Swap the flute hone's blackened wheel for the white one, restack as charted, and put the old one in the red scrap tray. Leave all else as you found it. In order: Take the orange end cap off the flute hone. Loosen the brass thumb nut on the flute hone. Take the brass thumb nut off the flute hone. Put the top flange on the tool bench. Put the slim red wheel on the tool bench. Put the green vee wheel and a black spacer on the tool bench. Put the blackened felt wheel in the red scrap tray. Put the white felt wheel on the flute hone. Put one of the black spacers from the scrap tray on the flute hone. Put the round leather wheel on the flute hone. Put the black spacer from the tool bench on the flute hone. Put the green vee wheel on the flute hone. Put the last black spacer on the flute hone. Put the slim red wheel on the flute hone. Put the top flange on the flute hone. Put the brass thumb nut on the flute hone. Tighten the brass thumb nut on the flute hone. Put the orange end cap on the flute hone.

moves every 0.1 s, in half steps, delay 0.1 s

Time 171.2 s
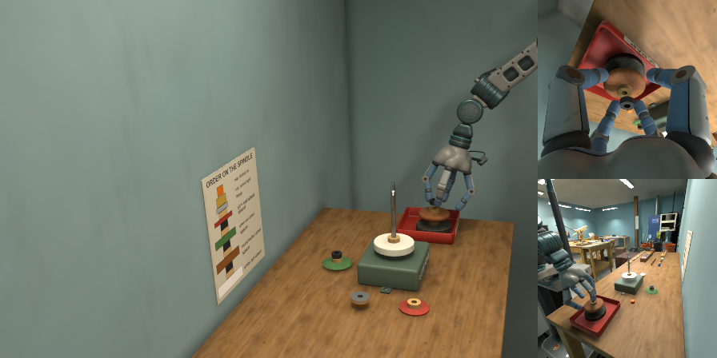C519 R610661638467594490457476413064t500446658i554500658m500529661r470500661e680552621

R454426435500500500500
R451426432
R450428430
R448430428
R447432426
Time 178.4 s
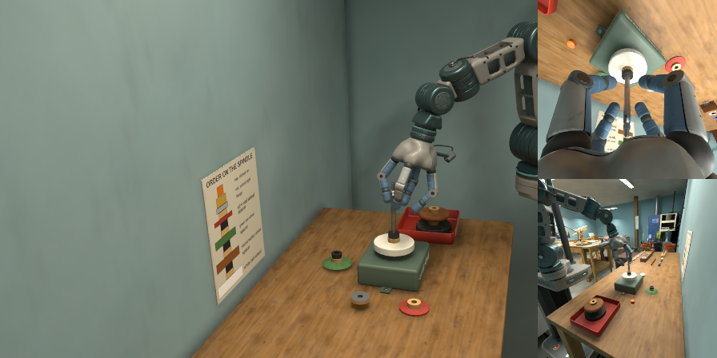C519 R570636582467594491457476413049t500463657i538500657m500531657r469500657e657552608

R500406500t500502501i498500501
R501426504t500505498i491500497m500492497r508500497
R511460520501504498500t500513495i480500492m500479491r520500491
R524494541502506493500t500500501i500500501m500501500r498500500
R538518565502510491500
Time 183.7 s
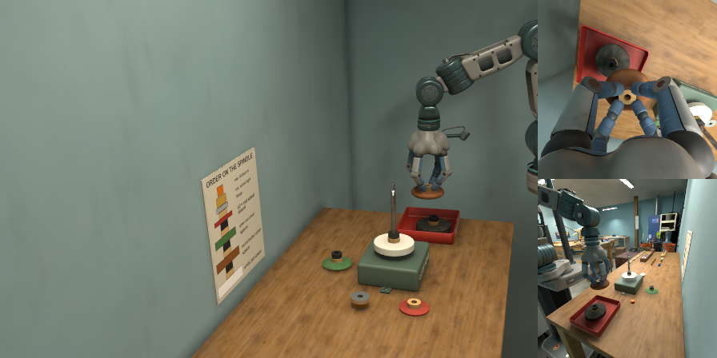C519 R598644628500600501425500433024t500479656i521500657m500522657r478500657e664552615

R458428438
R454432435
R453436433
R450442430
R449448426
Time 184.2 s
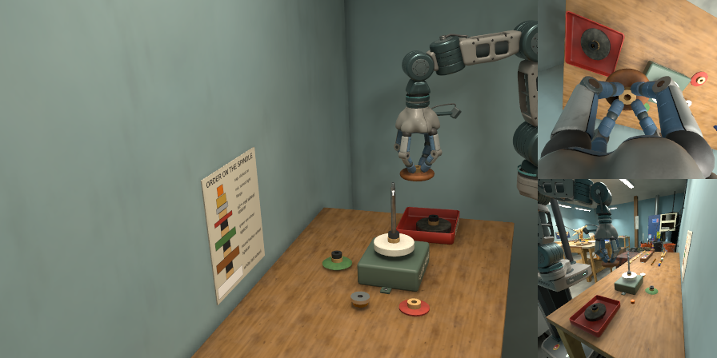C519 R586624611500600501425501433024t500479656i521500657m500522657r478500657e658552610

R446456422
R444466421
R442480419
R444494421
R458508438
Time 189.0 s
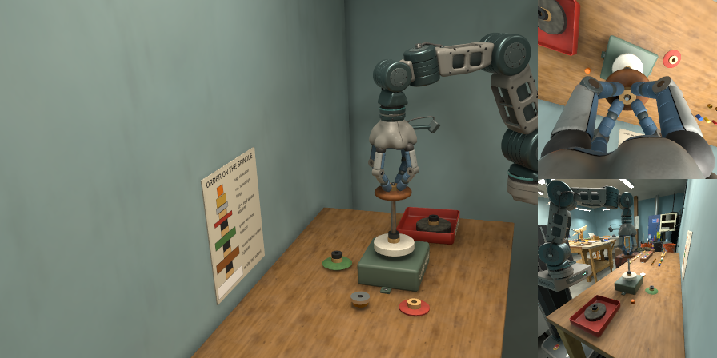C519 R565626581500600501425501433024t500479656i521500657m500522657r478500657e634556599

R502504500i484498492r515498493
R500506500i484498492r515498493
Ri484498492r515498493
Ri484498492r515498493
Ri484498492r515498493
Ri484498492r515498493
Ri484498492r515498493
R500502498i484498492r515497493
R499500496i484498492r515497493
Ri484497492r515497493
R500502498498500500500i484497492r515497493
R500502500i484497492r515497493
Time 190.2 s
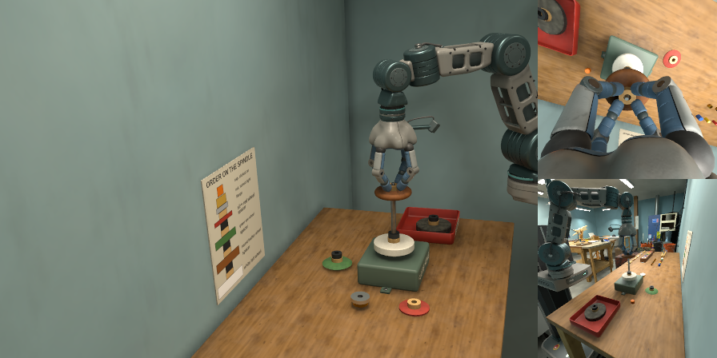C519 R565625581500600501425501434024t500479656i521500657m500522657r478500657e634556598

Ri484497492r515497493
R500502502i484497492r515497493
Ri484497492r515497493
R500504500i483497492r515497493
R500506500i483497492r515497493
Ri483497492r515497493
Ri483497492r515497493
Ri483497491r515497493
Ri483497491r515497493
Ri483497491r515497493
R502502500i484497492r515497493
R502500500i484497492r515497493
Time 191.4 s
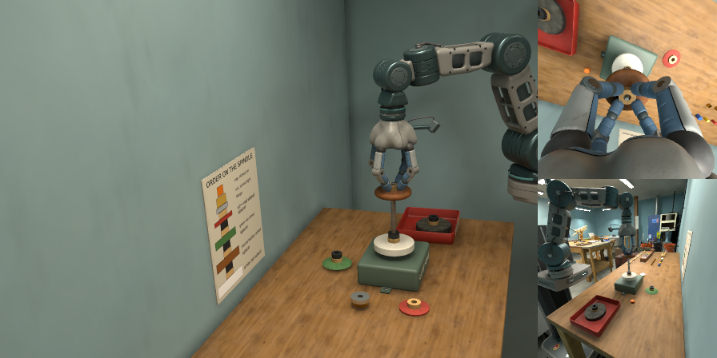C519 R565626581500600500425500434024t500479656i521500656m500522657r478500657e635556599

Ri484497492r515497493
R500502500i483497492r515497493
Ri483497492r515497493
R498502499i483497492r515497493
Ri483497491r515497493
Ri483497491r515497493
R498504499i483497491r515497493
R500506500i483497491r515497493
Ri483497491r515497493
Ri483497491r515497493
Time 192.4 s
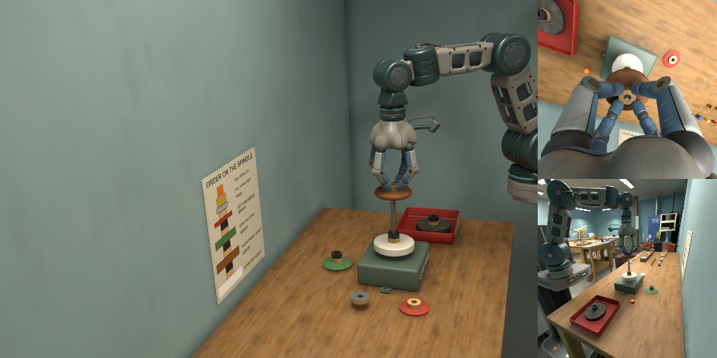C519 R565626581500600500425500434024t500479656i521500656m500522657r478500657e635556599

Ri483497491r515497493
Ri483497491r515497493
Ri483497491r515497493
R498502500i483497491r515497493
R496500501i483497491r515497493
R498500500i483497491r515497493
R500502500i483497491r515497493
R501502498i483497492m500484492r515497493
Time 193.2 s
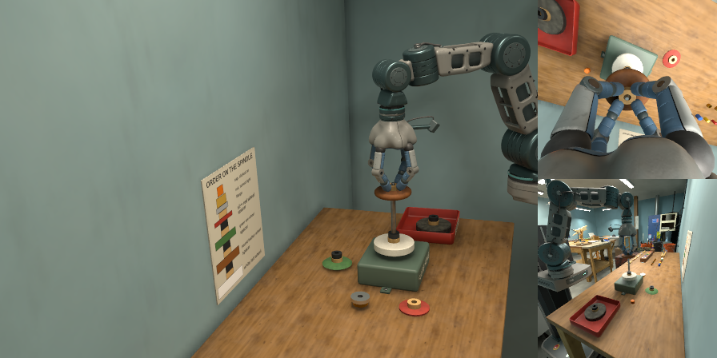C519 R565625581500600500425500434024t500479656i521500656m500522657r478500657e634556599

Ri483497491r515497493
R501502498i483497491r516497493
Ri483497491r516497493
R501504498i483497491r516497492
R500506500i483497491r516496492
Ri484497491r516496492
Ri483497491r516496492
Ri484496491r516496492
Ri484496491r516496492
Ri484496491r516496492
R500502498i484496492r516496493
R499500496i484496492r516496493
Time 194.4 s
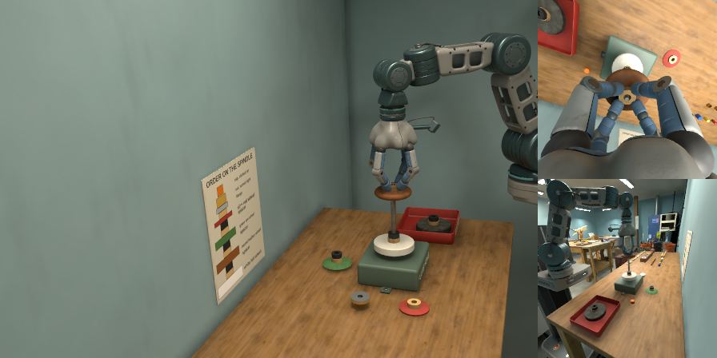C519 R565626581500600500425500434024t500479656i521500656m500522657r478500657e635556599

Ri484496492r516496493
R500502498i484496492r516496492
R500502500i484496492r516496492
Ri484496492r516496492
R500502502i484496492r516496492
Ri484496492r516496492
R500504500i484496492r516496492
R500506500i484496492r516496492
Ri484496492r516496492
R500506498i484496492r516496492
Ri484496492r516496492
Ri484496492r516496492
Ri484496492r516496492
R500502500i484496492r516496492
R500498500i484496492r516496492
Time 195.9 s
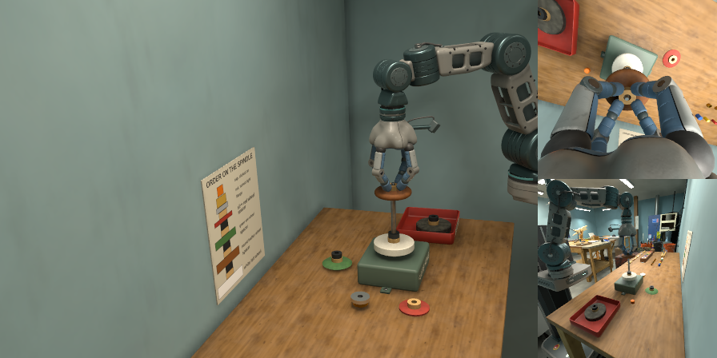C519 R565626581500600500425500434024t500479656i521500656m500522657r478500657e635556599

Ri484496492r516496492
R502498501t500510496i484496492r516496492
R502500501i484496492r516496492
R500502500i484496492r516496492
R500506500i484496492r516496492
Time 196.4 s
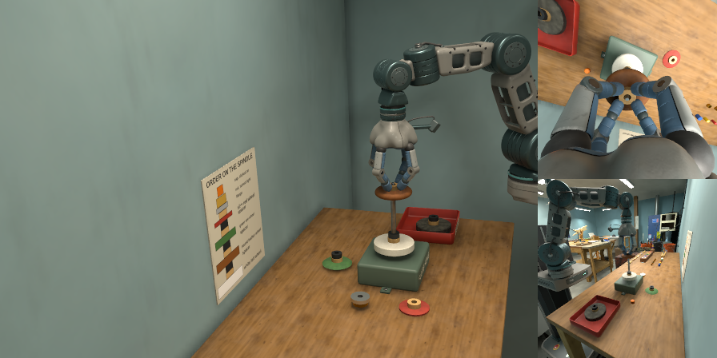C519 R565625581500600500425500434024t500479657i521500656m500522657r478500657e635556599

R500508500t500509496i484496492r516496492
Rt500510495i484496492r516496492
Ri484496492r516496492
Ri484496492r516496492
Ri484496492r516496492
R500502500t500510496i484496492r516496492
R500514500i484496492r516496492
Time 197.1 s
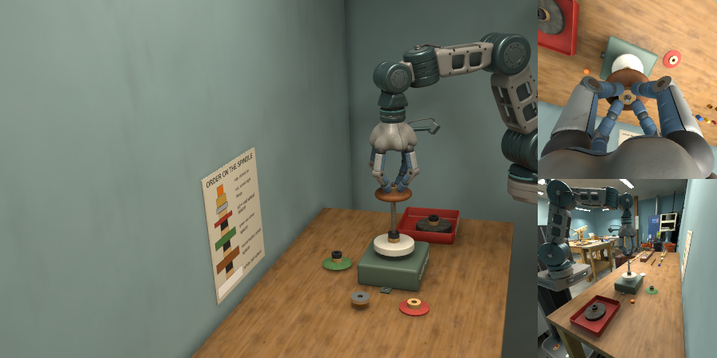C519 R565627581500600500425500434024t500479656i521500656m500522657r478500657e635556599

R500532500i484496492r516496492
R500554500t500509496i484496492m500485492r516496492
R500568500t500510495i484496492r516496492
R500572500i484496492r516496492
R500566500i484496492r516496492
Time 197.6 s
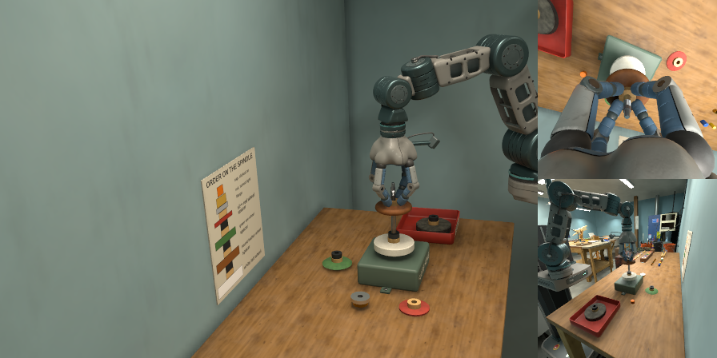C519 R565637581500600500425500434024t500479657i521500656m500522656r478500657e633557599

R500550500i484496492r516496492
R500532500t500509496i484496492r516496492
R502516500i484496492r516496492
Ri484496492r516496492
R500500500t500510496i484496492m500485493r516496492
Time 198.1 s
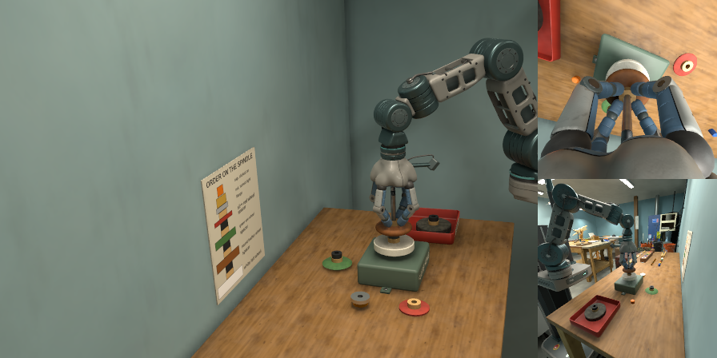C519 R565649581500600500425500434024t500479656i521500656m500522656r478500657e630559598

Ri484496492r516496492
Rt500508497i488497495m500488495r512497495
Rt500503498i496499498m500496498r504499498
Rt500499500i501500500m500501500r499500500
Rt500497500i503500500m500503500r497500500
R500496500t500495500i505500500m500505500r495500500
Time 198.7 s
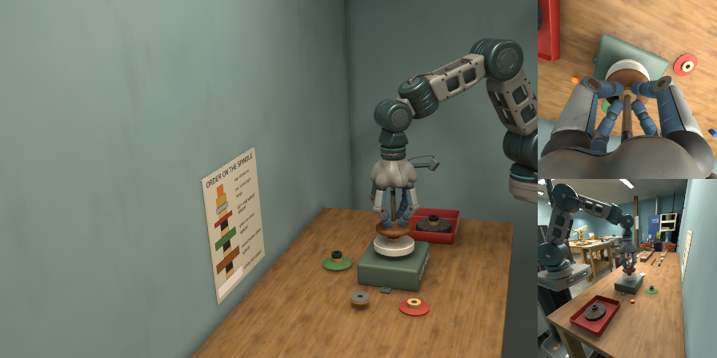C519 R565649581500600500425500434026t500478657i522500657m500524657r477500657e630559598

R500484500t500492500i507500500m500507500r493500500
R500466500m500505500r495500500
R500440500t500496501i504500501
R500416500m500501501
R500404500
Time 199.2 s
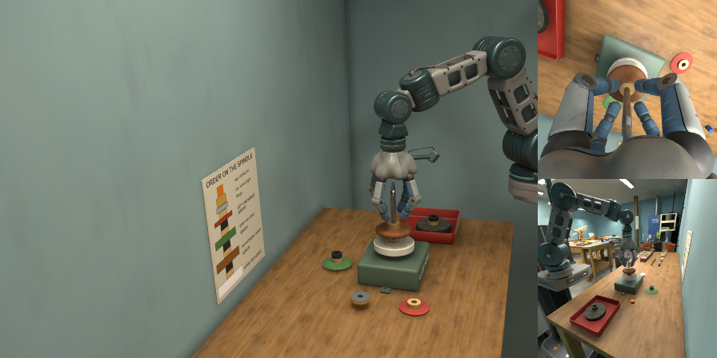C519 R565642581500600500425500434041t500470657i529500657m500530657r470500657e632557599

R500404500
R500420500r500500501
R495440503
R475462514
R450484524
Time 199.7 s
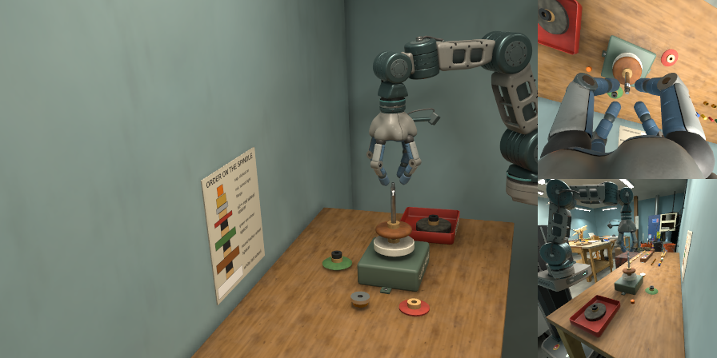C519 R564620581499600500425500434042t500470658i530500658m500531658r470500658e635555598

R432516533
R424542537
R428562534
R435576530
R443586528
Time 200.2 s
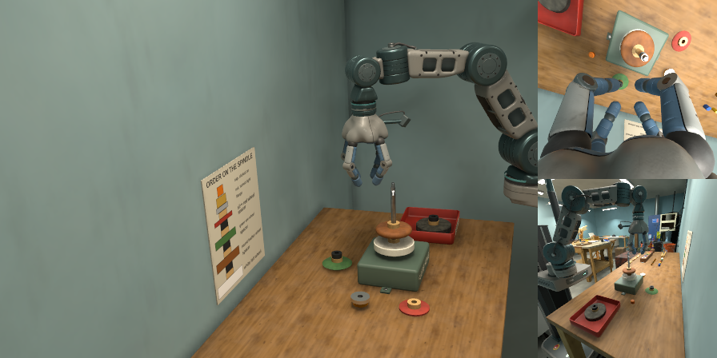C519 R548625589501600500425500434042t500470658i530500658m500531658r470500658e619562598

R450590524e454542507
R456592521e456544506
R460594520e456542504
R465596517e460540503
R470592513e466542504
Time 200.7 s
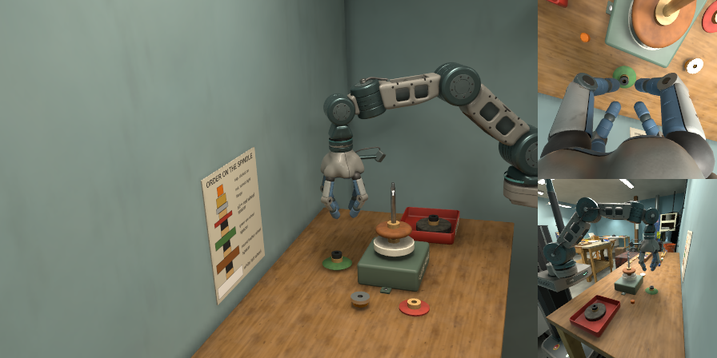C519 R535648596501600500425500434042t500470658i530500658m500531658r470500658e606573599

R480572511e474534504
R489548507e484520502
R496524501e496508501
Re500504500
R500500500
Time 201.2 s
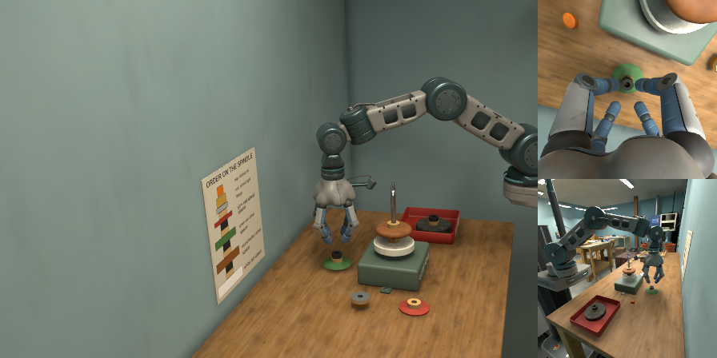C519 R530665598500600500425500433042t500470658i530500658m500531658r470500658e599580600

hold
hold
R500524500
R500548500
R500558500
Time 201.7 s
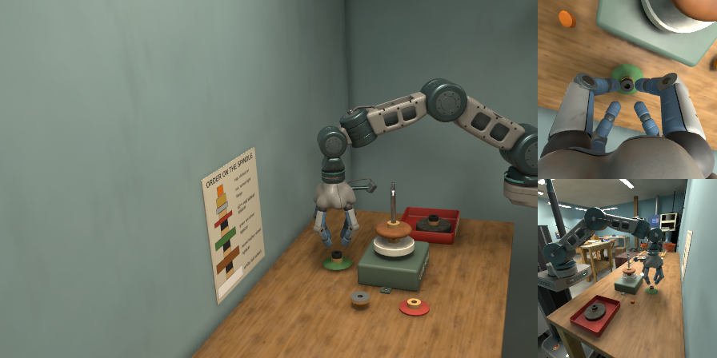C519 R530668598500600500425500434042t500470658i530500658m500531658r470500658e599581600

R500550500
R500530500
hold
hold
hold
R500500502t500512500i488500500m500487500r513500500
